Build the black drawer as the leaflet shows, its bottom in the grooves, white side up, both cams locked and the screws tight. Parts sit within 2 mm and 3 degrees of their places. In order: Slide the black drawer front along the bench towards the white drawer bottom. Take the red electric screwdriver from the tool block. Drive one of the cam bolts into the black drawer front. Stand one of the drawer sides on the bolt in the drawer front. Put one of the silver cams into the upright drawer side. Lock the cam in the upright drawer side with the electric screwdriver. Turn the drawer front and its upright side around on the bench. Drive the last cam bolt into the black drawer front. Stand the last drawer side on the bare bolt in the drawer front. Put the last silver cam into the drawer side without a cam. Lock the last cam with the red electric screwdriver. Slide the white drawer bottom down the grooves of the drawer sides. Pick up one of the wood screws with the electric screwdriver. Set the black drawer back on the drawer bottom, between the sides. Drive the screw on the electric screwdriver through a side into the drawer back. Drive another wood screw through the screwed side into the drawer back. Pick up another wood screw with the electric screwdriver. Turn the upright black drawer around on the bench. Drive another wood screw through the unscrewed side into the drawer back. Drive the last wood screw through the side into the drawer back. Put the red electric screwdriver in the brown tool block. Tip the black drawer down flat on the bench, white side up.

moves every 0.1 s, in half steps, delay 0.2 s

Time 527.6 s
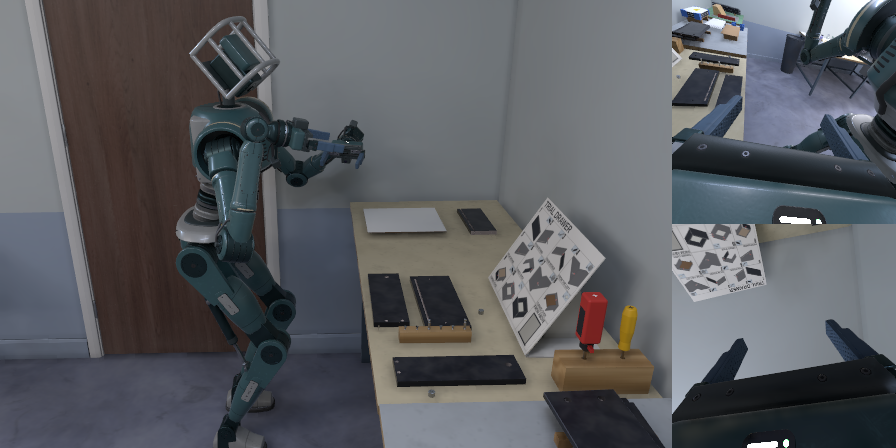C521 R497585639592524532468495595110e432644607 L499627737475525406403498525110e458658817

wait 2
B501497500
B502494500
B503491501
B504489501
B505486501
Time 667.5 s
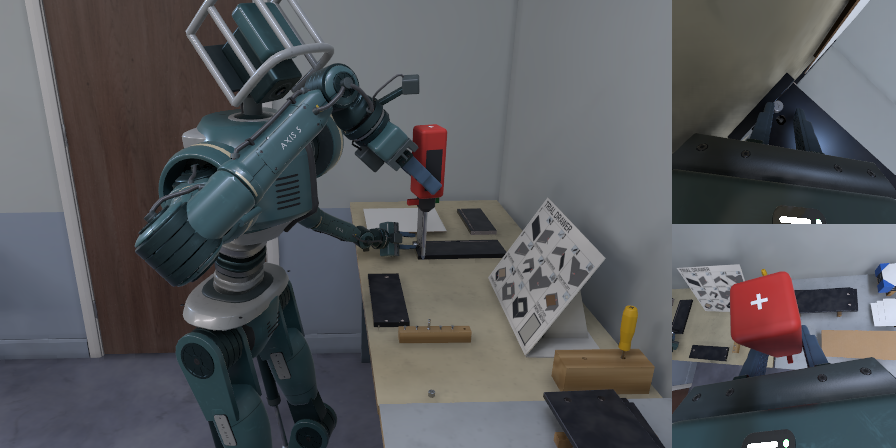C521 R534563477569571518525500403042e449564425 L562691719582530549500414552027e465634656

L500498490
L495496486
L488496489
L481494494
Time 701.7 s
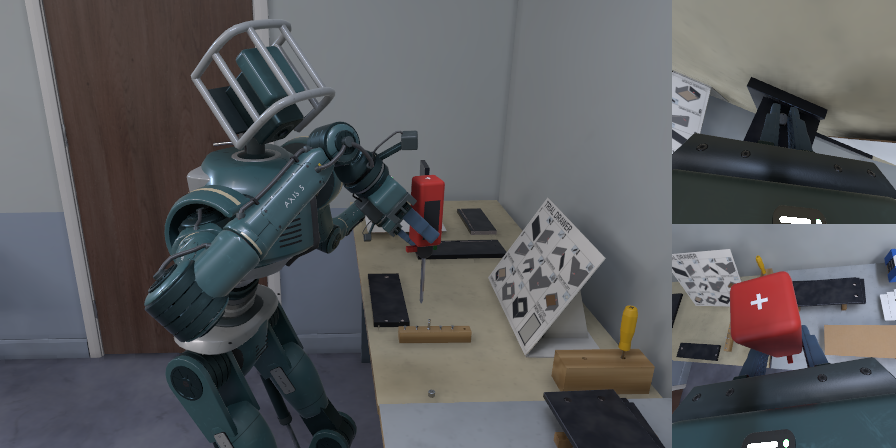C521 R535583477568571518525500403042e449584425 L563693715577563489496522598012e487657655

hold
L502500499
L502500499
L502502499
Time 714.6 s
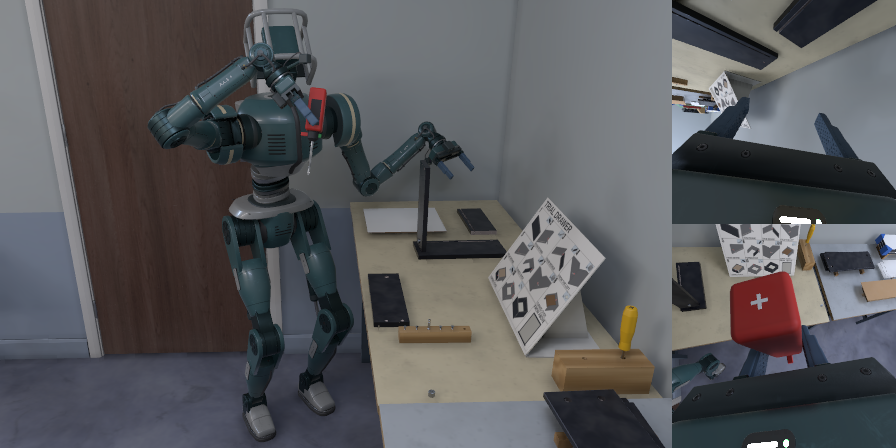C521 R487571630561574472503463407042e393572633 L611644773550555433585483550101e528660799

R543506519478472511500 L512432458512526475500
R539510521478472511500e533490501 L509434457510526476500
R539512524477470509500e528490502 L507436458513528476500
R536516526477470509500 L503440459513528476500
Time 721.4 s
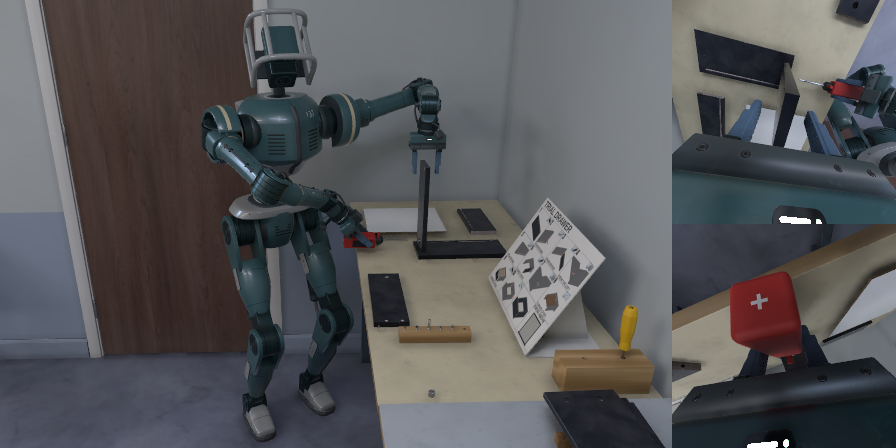C521 R524689716567572518496479598042e450618649 L569630718500600500400500494060e573577793

L500498500500500500460
L500500500500500500460
L500500500500500500460
L500500500500500500460
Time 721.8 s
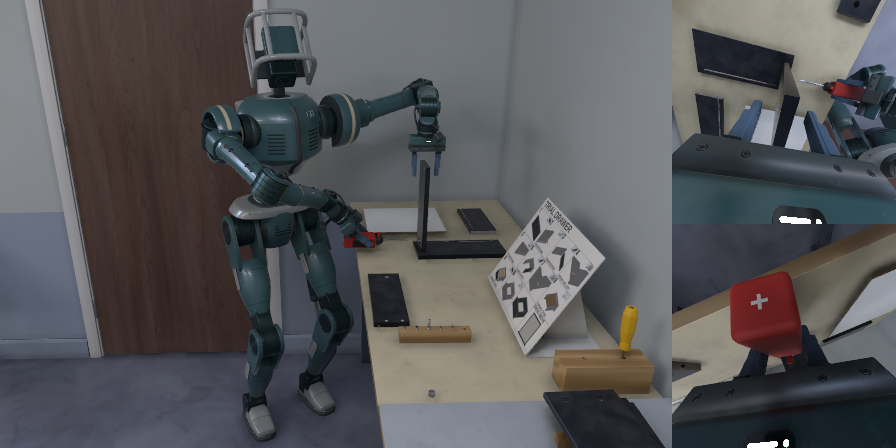C521 R524689716567572518496479598042e450618649 L569631718500600500400500494050e573577793

L500500500500500500463
hold
hold
hold
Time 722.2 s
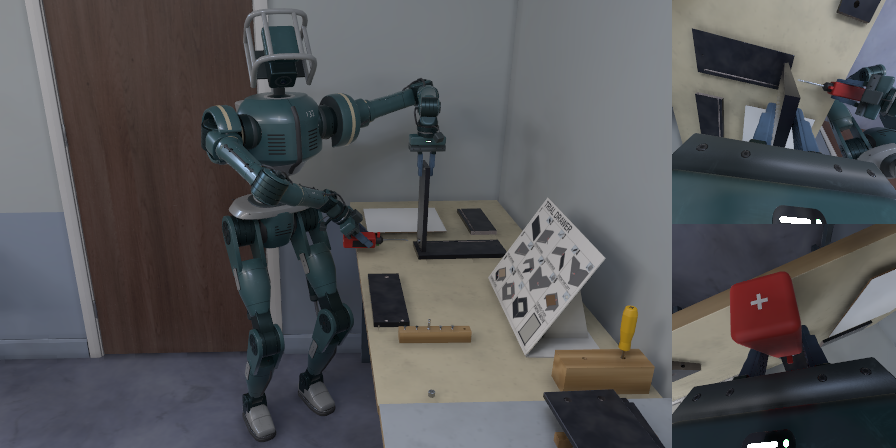C521 R524689716567572518496479598042e450618649 L569631718500600500400500494015e573577793

hold
L500504500
L500510500
hold
L500512500
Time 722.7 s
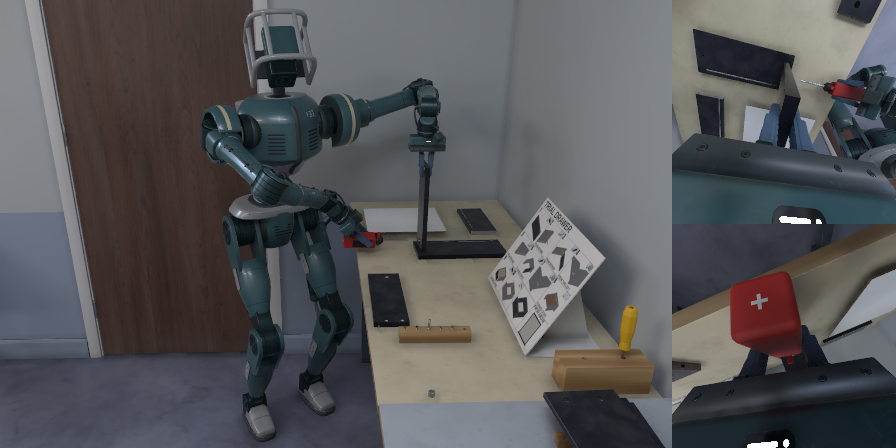C521 R524689716567572518496479598042e450618649 L569631718500600500400500494014e573577793

hold
hold
R513502501 L500518500
R526504502 L500526500
R534504503 L500534500
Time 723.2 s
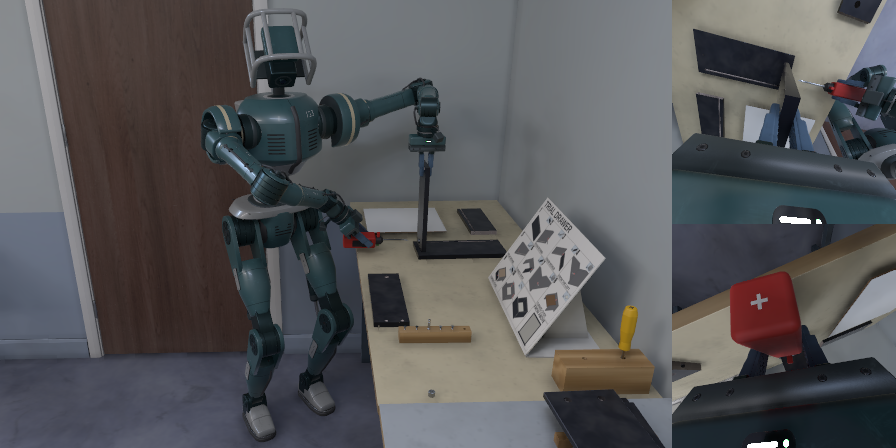C521 R524689716567572518496479598042e451618649 L569631718501600500400501494014e573577793

R533504501501502502500 L501540502
R527502500 L501542502
R522502499
R516500498
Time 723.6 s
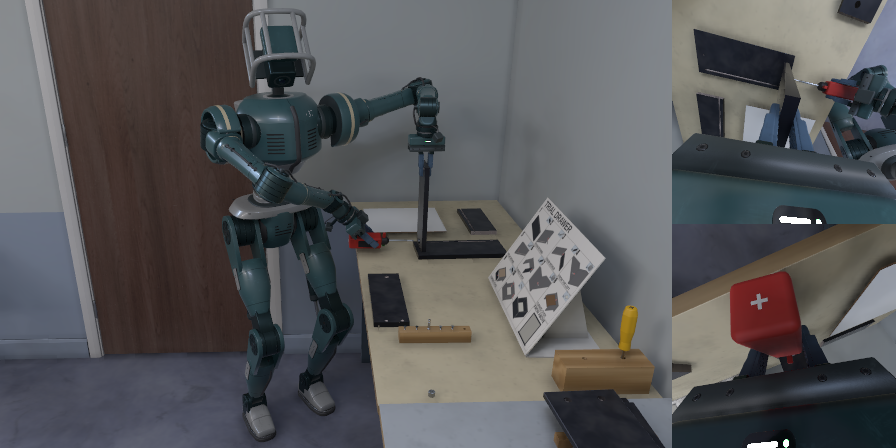C521 R530690717567572518497479598042e455618652 L568631718501600500400501494015e573577793

R510500500500500500500
R509498499
R510500500
R510500500
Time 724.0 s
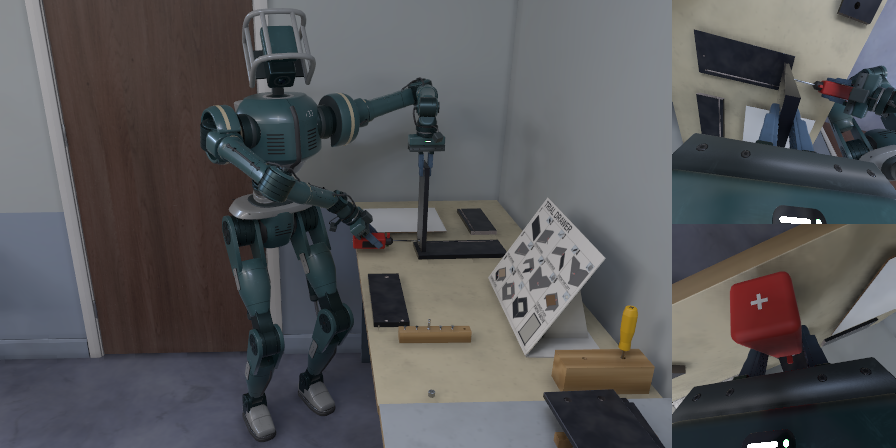C521 R532690717567572517497479598042e456618653 L568631718501600499400501494015e573577793

R508500501
R508500501
R510500500
hold
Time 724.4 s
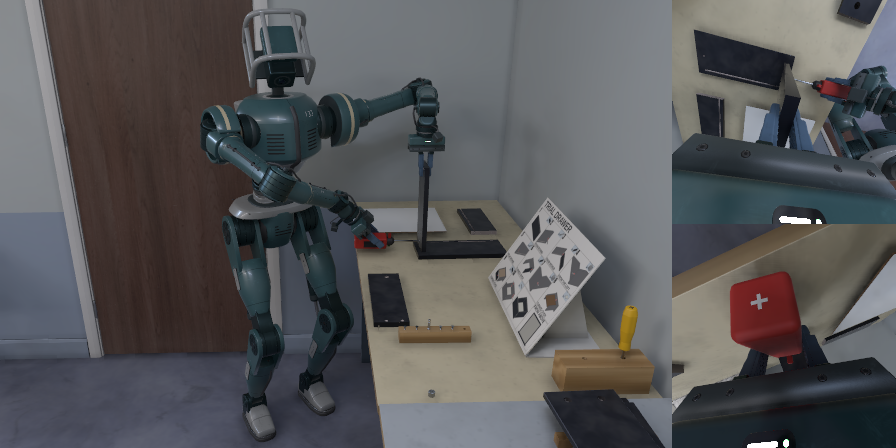C521 R533690717567572517497479598042e456618654 L568631718501600499400501494014e573577793

hold
hold
hold
hold
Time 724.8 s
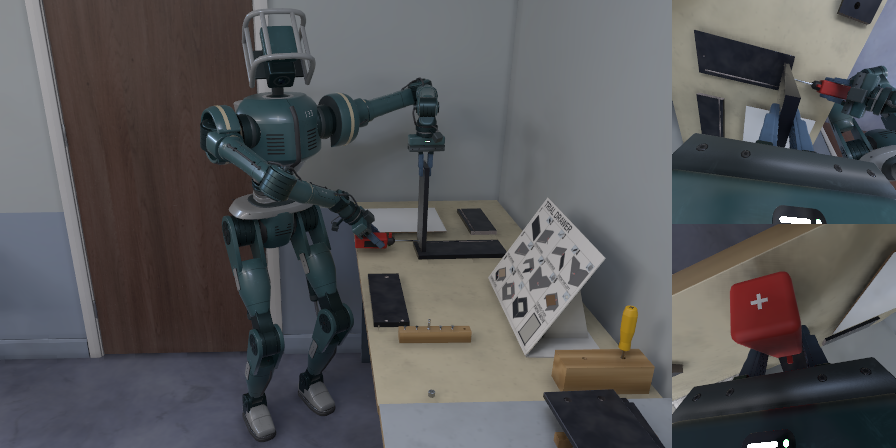C521 R534690717567572517498480598042e457617654 L568631718501600499400501494015e573577793

hold
R507500500
R510500500
hold
R513500501
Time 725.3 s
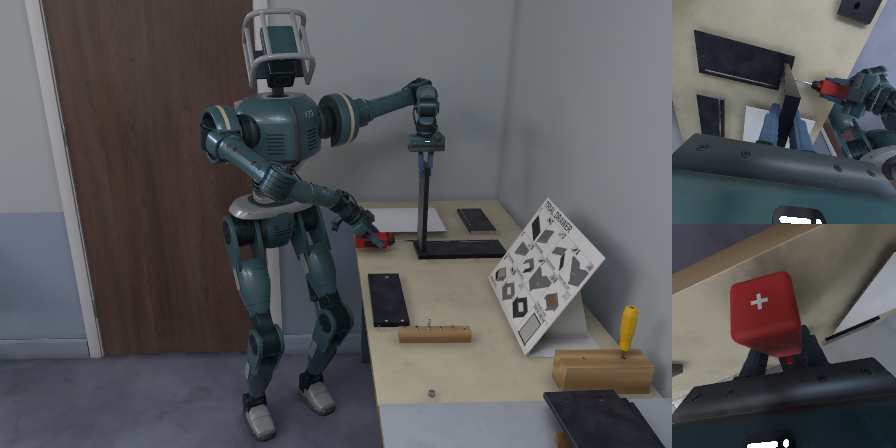C521 R534690717567573517498479598042e457617654 L568631718501600499400501494014e573577793

hold
R514500500
R517500500
hold
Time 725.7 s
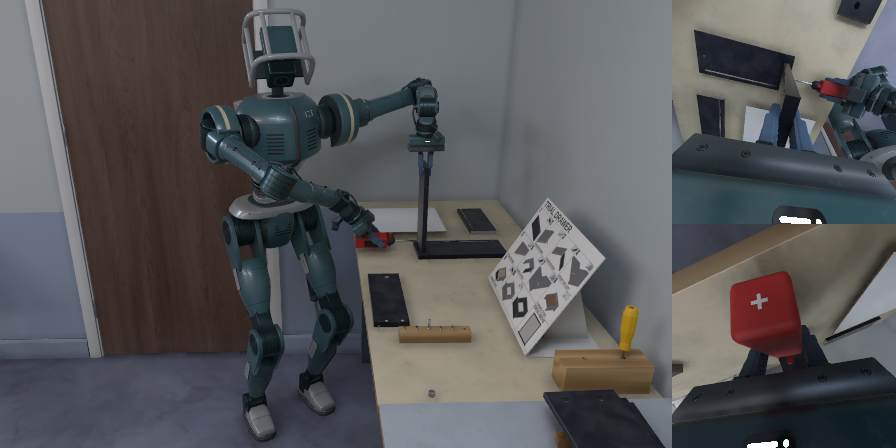C521 R534690717567573517498480598042e457617654 L568631718501600499400501494014e573577793

R518502502
R518502502
hold
L500542503502498503500
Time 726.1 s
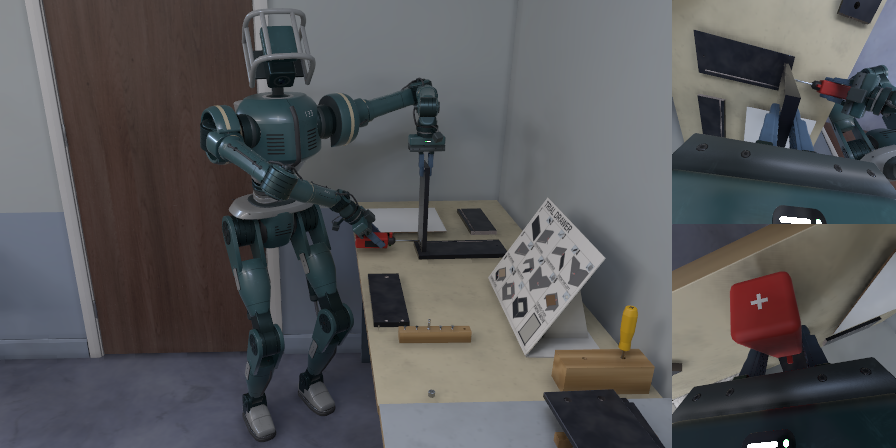C521 R534690717567573516498480598042e457617654 L569631718502600499400501495014e573577793

hold
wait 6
R510500500 L500532503
R503500500 L500522503
R494500499 L498512501
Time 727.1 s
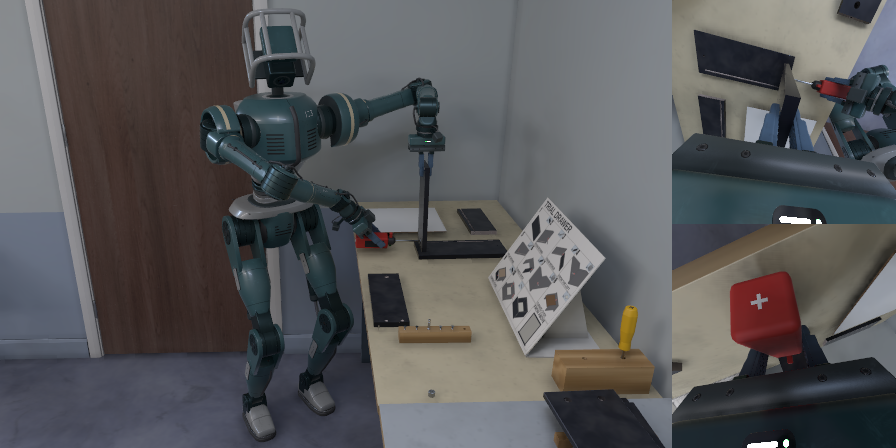C521 R534690717567573516498481598042e457617654 L569631718502600499400502496014e573577793

R486500500 L497504502
R474496498 L497502502
R466492500
R463492497
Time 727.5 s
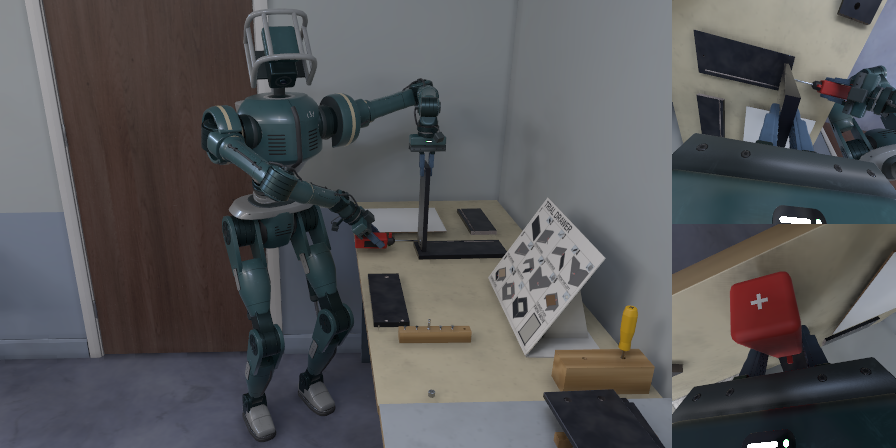C521 R533690717567572518497479598042e455617652 L569631718501600499400501494014e573578793

R467494499
R479496498
R488498501
hold
